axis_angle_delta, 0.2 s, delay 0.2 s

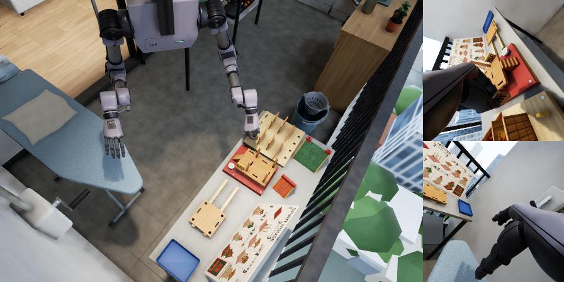R 418 -301 260, 39 -10 -91, 92 9 39, 96, tips 15 -12 123, 26 105 124, 5 106 125, -16 106 122, -40 102 103. L 411 387 115, 29 41 -86, -81 59 1, 1, tips 14 -38 125, 21 -54 126, 5 -55 126, -12 -43 55, -28 -40 51. Base. Camera 1121 -120 1381, -49 18 -85, 25 97 6

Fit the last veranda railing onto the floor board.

right position: 0.0 0.0 0.0; rotation: 0.90 0.09 0.43 0.1; thumb: 0.0 0.0 0.0; index: 0.0 0.0 0.0; middle: 0.0 0.0 0.0; ring: 0.0 0.0 0.0; little: 0.0 0.0 0.0
left position: 6.2 -2.5 -1.0; rotation: -0.03 -0.01 -1.00 17.7; gripper: 0.0; thumb: 0.2 -1.3 -0.4; index: -0.1 0.9 -0.3; middle: 0.0 0.5 -0.2; ring: 0.0 0.0 0.0; little: 0.0 0.1 0.1
base: 0.0 0.0 0.0
